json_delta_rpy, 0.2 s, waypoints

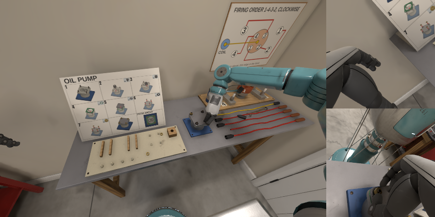R 444 -317 63, 0 1 -100, -71 71 1, 9, tips 17 30 106, 18 64 108, 6 43 74. L 399 410 151, 0 0 -100, -100 0 0, 96, tips 15 12 123, 21 -106 124, 4 -106 125. Base. Head -14 44. Camera 170 -20 480, 69 -18 -70, -25 -97 0

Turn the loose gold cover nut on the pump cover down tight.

{"right": {"position": {"x": -1.0, "y": 0.1, "z": -1.0}, "rotation": {"roll": -0.4, "pitch": 0.2, "yaw": 31.0}, "thumb": {"thumb_x": 0.0, "thumb_y": 0.1, "thumb_z": 0.0}, "index": {"index_x": -0.1, "index_y": -0.3, "index_z": -0.2}, "middle": {"middle_x": -0.1, "middle_y": 0.2, "middle_z": 0.3}}, "left": {"position": {"x": -0.3, "y": 0.0, "z": 0.0}}}
